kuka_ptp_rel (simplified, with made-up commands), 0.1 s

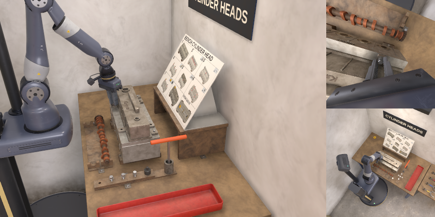R joints -5 18 117 -1 39 151, 380 27 126, 9 0 -100, -56 83 -5, 18. Torso joints 545. Base. Camera 261 -1239 793, 24 84 -49, 96 -28 -1

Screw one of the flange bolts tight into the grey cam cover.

PTP_REL {A1 -0.01, A2 -0.47, A3 -0.02, A4 0.01, A5 0.57, A6 -11.96}
